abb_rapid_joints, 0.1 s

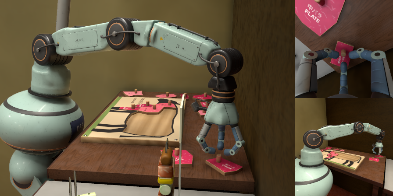R joints 30 66 33 4 75 -55, 589 -358 37, -1 0 -100, 91 41 -1, 27, tips 0 -21 133, 19 11 132, -19 11 132. Torso joints 277. Base. Camera 524 -1312 424, -14 96 -24, 99 14 0
MoveAbsJ [30.4,66.2,32.9,3.6,74.5,-55.3], vmax, fine, tool0;
g_MoveTo 27.1;
Set_thumb [0.0,-21.3,132.7];
Set_index [18.6,11.1,132.2];
Set_middle [-18.7,10.7,132.5];
Set_torso [276.7];
Set_base [0.0,0.0,0.0];

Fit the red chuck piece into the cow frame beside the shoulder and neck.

MoveAbsJ [30.4,65.9,33.2,3.6,74.3,-55.3], vmax, fine, tool0;
g_MoveTo 27.6;
Set_index [18.7,11.2,132.1];
Set_middle [-18.9,10.7,132.4];
